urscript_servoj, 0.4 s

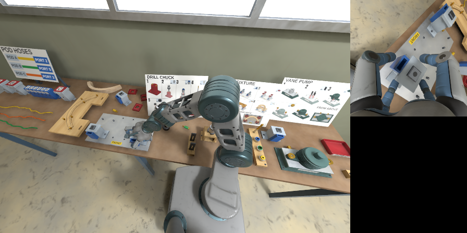R joints 12 -91 23 118 -5 4 81, 284 457 914, 2 58 -81, 100 -1 2, 90, tips 0 -55 157, 49 0 157, 0 54 158, -52 0 157. Torso joints 585. Base. Head 10 54. Camera 12 176 1548, 58 10 -81, 17 -99 0
servoj([0.2064, -1.5887, 0.3956, 2.0592, -0.0932, 0.0678, 1.4180])
rq_move(112)
set_thumb([0.000, -0.055, 0.157])
set_index([0.049, 0.000, 0.157])
set_middle([0.000, 0.054, 0.158])
set_ring([-0.052, 0.000, 0.157])
set_torso([0.585])
set_base([0.000, 0.000, 0.0000])
set_head([0.1702, 0.9395])

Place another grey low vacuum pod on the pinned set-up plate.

servoj([0.2437, -1.6122, 0.2816, 2.1056, -0.1021, 0.1362, 1.4142])
set_index([0.053, 0.000, 0.157])
set_middle([0.000, 0.055, 0.158])
set_ring([-0.055, 0.000, 0.157])
set_base([0.000, 0.000, 0.0004])
